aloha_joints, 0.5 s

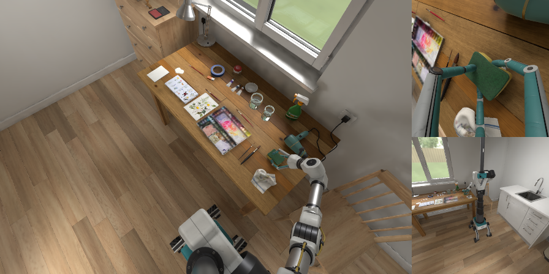R joints 45 3 -39 34 -110 62 -83, 645 125 779, 5 63 -78, -6 -77 -63, 42, tips 0 -16 199, 30 17 199, -28 15 199. Torso joints 461. Base. Camera 20 44 1966, 28 35 -89, 77 -64 0
[0.791, 0.046, -0.678, 0.589, -1.920, 1.083, -1.441, 0.24, 0.000, -0.016, 0.199, 0.030, 0.017, 0.199, -0.028, 0.015, 0.199, 0.461, 0.000, 0.000, 0.000]

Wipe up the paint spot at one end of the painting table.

[0.797, 0.037, -0.676, 0.557, -1.914, 1.073, -1.463, 0.15, 0.000, -0.012, 0.198, 0.022, 0.013, 0.198, -0.021, 0.012, 0.197, 0.461, 0.000, 0.000, 0.000]
